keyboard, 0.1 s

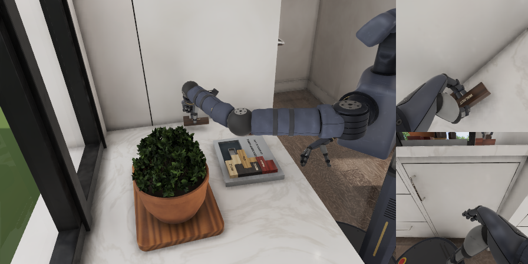R 515 938 1145, -7 81 -59, -99 1 14, 96, tips 15 -12 123, 21 106 124, 4 106 125, -13 107 122, -28 104 102. L -59 698 1229, -3 100 0, 7 0 -100, 24, tips 15 -27 124, 23 -66 125, 6 -66 125, -10 -41 57, -22 -41 51. Base. Camera 1649, -3 53 85, 100 6 0

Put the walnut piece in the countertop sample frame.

L> d4 r6 s15 e2 j5 x15
